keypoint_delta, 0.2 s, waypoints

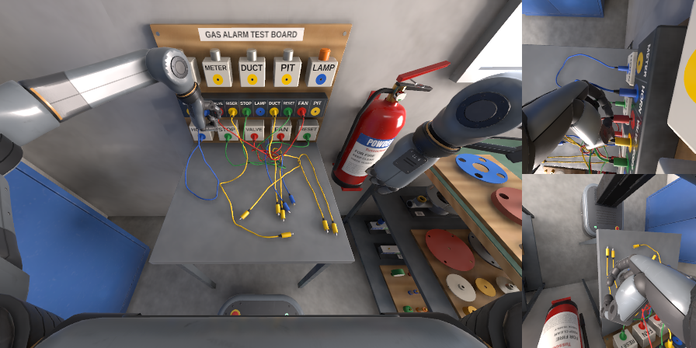R 306 326 280, 29 72 63, -63 64 -44, 6, tips 17 30 108, 25 63 109, 6 44 75, -13 40 67. L -146 341 537, 62 54 56, 40 -84 37, 0, tips 16 -38 108, 24 -53 110, 6 -44 69, -13 -41 62. Base. Head 0 50. Camera 1281, 0 76 65, 100 0 0

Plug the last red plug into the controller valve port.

R500500501499500500500500500t500500500i500501499m500500500r500500500 L498499502500499501500499501t502494497i499506496m500500501r500501500 B500500500
